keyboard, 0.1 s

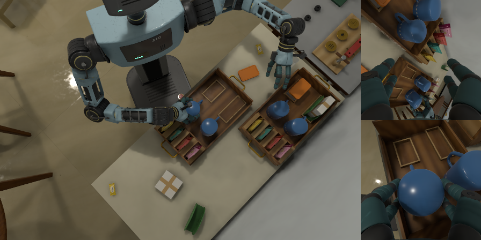R 40 1157 225, 59 76 26, 41 0 -91, 65, tips 19 -41 131, 19 40 131, -19 42 131, -19 -41 131. L 401 1028 330, -5 71 -70, 2 -70 -71, 94, tips 19 55 131, 19 -55 131, -19 -55 131, -19 55 131. Base. Camera 2021, -1 99 15, 100 1 0

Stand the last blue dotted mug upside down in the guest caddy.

R> z2 thumb 0 -1 0 index 0 3 0 middle 0 3 0 ring 0 -1 0
